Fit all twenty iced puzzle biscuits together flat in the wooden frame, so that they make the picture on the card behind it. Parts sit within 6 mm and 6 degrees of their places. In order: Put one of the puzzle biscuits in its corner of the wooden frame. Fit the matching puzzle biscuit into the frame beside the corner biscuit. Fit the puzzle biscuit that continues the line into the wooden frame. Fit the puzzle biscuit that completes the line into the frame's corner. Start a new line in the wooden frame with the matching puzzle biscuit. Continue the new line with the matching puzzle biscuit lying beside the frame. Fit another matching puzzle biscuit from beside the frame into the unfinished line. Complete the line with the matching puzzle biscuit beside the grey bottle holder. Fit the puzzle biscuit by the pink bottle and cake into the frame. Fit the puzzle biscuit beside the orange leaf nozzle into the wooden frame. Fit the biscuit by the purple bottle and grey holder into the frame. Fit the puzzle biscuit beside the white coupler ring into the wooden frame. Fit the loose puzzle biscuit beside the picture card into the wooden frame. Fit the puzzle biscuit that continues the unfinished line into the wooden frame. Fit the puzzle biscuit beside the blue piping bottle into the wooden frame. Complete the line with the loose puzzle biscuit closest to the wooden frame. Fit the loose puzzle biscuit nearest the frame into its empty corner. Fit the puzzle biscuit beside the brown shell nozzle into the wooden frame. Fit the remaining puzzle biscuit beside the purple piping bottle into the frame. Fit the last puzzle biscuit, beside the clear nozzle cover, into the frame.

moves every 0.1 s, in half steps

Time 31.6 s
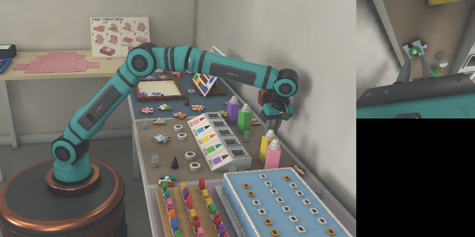C524 R596659584493597523404500473027

R497516500
R497528500
R498532501
R498532501
R498530501
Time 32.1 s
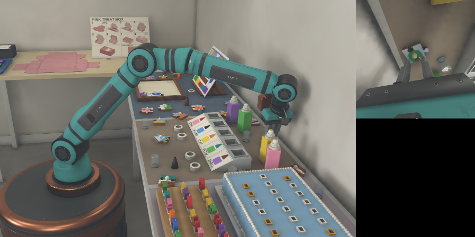C524 R596665584493597523404500473027

R497522500
R497514500
R497506500
hold
hold
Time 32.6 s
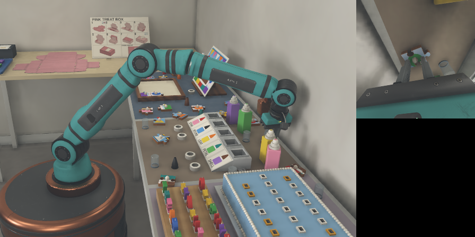C524 R596669584493597523404500473027

R497498500500500500484
hold
hold
R498496501500500500497
hold
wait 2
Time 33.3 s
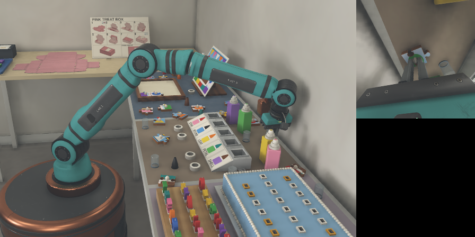C524 R596669584493597523404500473012

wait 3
R496478501
R496456501
R496426501500502500500
R495404504500506500500
R486390515500514500500
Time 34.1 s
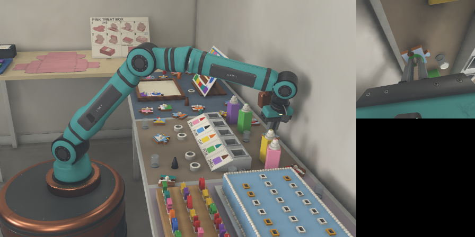C524 R596659584493597523403500474012

R474382532499522498500
R454388552499528498500
R440402570500532500500
R428422581500532500500
R422438590502534499500
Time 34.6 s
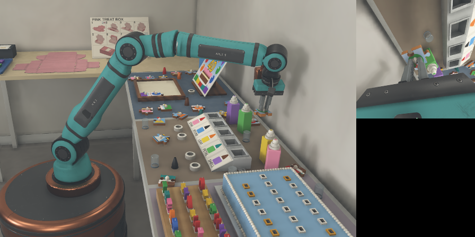C524 R586637595498597523400500494012

R418450594502534499500
R414458596502536499500
R414466599500536500500
R414472599500538500500
R412476600500538500500
